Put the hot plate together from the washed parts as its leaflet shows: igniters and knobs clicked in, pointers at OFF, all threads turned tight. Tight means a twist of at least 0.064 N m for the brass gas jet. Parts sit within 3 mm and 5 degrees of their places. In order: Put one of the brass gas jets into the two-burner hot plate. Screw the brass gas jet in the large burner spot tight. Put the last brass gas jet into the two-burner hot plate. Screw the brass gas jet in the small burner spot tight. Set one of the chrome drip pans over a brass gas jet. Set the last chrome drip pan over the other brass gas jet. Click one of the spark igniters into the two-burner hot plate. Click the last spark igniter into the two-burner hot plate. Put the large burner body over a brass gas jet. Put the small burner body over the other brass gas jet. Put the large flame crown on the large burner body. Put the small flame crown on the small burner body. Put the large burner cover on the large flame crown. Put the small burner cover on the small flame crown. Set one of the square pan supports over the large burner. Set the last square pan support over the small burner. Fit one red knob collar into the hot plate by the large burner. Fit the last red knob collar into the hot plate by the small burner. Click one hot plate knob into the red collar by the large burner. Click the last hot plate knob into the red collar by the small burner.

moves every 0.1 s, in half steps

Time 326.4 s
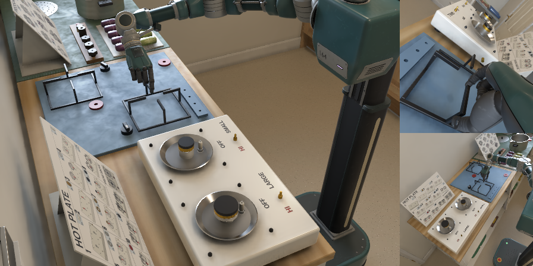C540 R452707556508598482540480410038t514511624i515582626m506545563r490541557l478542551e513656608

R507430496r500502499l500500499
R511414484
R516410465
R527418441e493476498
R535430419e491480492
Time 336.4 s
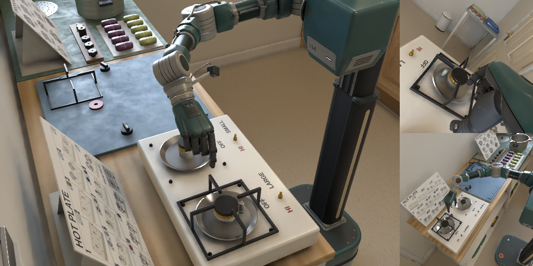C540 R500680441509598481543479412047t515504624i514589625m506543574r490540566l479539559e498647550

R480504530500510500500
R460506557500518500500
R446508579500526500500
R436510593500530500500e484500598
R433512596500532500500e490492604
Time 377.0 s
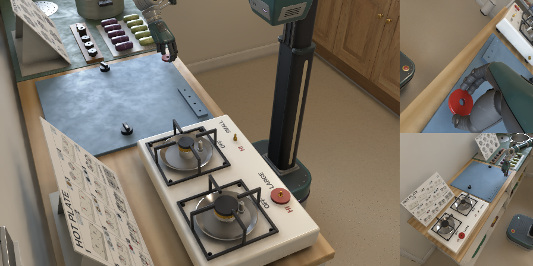C540 R467712614500600500558500418043t515514624i524571625m506572625r490541558l478541553e474652710

R572450438499486498500e473492463
R577452435500486500500r500501499l500501499e469490456
R579454434500484500500
R581452433500484500500
R578454436500484500500
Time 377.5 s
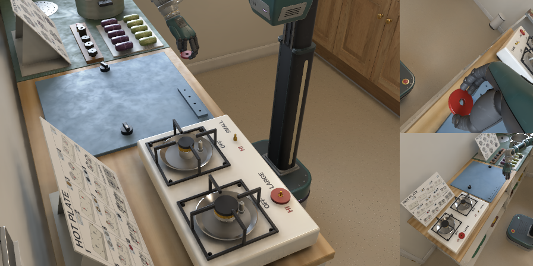C540 R487699597500600500568501427043t515514624i524571625m506572625r490542557l478542552e465649696

R573458440500486500500
R562466450499488498500
R543476465499492498500e484488457
R525486481
hold
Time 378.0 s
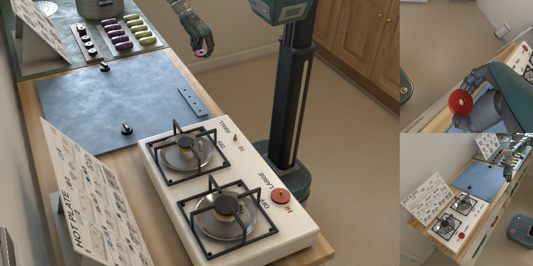C540 R499692588500600501574500432043t515514624i524571625m506572625r490542557l478542552e460647681

R506498498498500501500
hold
hold
R501500497 B500502500
B502509500
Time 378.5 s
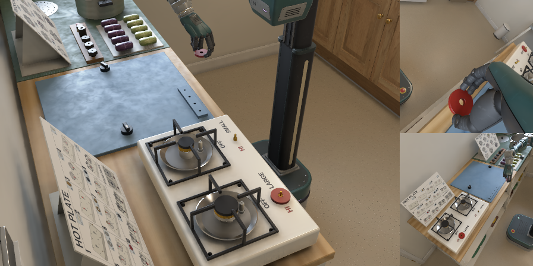C540 R499692588500600500574500432043t515514624i524571625m506572625r490542557l478542552e460647681

B504518500
B506528500
B508537500
B510545500
B511552501
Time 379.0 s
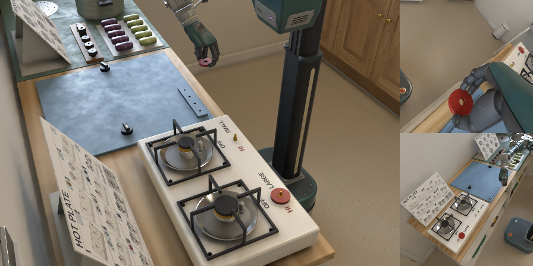C540 R503692570500600500574500432043t515514624i524571625m506572625r490542557l478542551e463647665

B512558501
B513563500
B514567500
B514569500
B515569500
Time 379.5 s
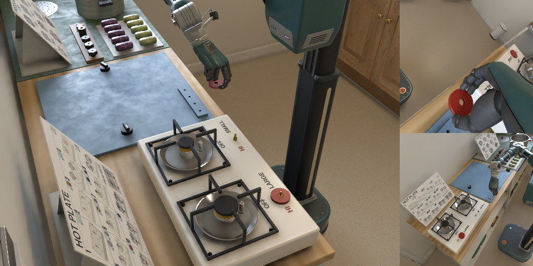C540 R511693535500600500574500433043t515514624i524571625m506572625r490542557l478542551e471647632

B515569500
B514567501
B513565501
B512560500
B511554500
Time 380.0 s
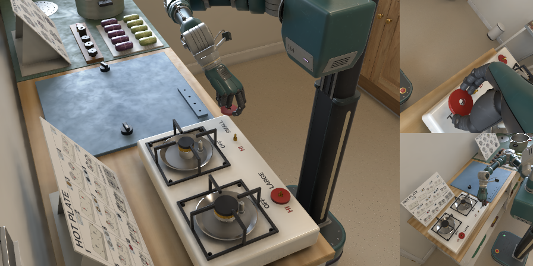C540 R519693501500600500574500433043t515514624i524571625m506572625r490542557l478542551e480647598

B510547500
B509540500
B507532500
B505523500
B503513500
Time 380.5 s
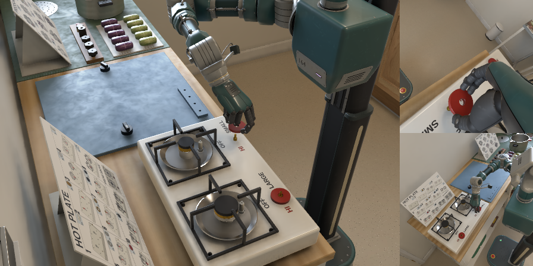C540 R524693484500600500574500433043t515514624i524571625m506572625r490542557l478542551e484647578

hold
hold
hold
hold
hold
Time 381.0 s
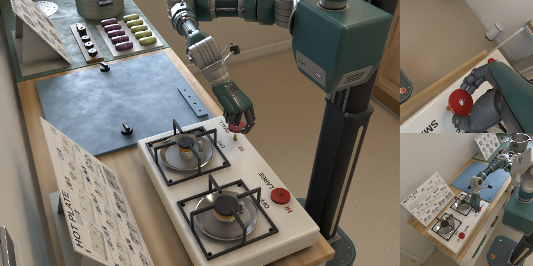C540 R523692484500600500574500433043t515514624i524571625m506572625r490542557l478542551e484647577

hold
hold
hold
R503502501
R501506502
R499514503
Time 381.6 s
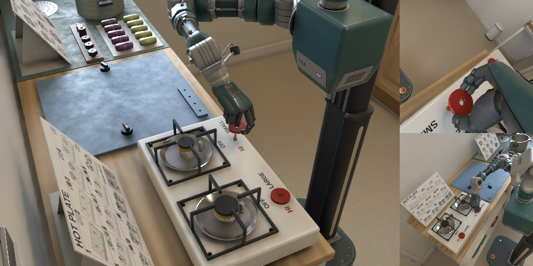C540 R523693484500600500574500433043t515514624i524571625m506572625r490542557l478542551e484647577

R497520505
R499530504
R501536502
R504534499
R504524499
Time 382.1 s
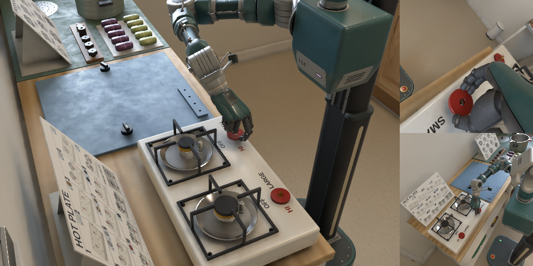C540 R523701485500600500574500433043t515514624i524571625m506572625r490542557l478542551e485651578

R504516499
R502510499
hold
hold
hold
R502504499
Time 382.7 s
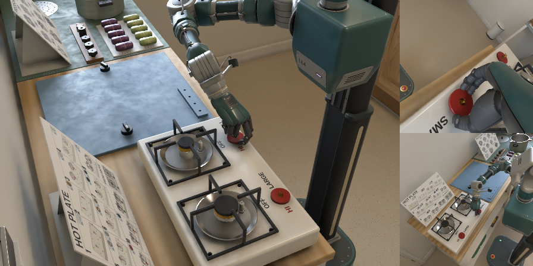C540 R523703485500600500574500433043t515514624i524571625m506572625r490542557l478542551e486652578

R502508499t501507500i500496500m500498500
Rt500502500i500499500m500499500
R502502499t500499500i500501500m500501500
Rt500499500
Rt500498500i500502500m500502500
R501500502t500498500i500503500m500503500
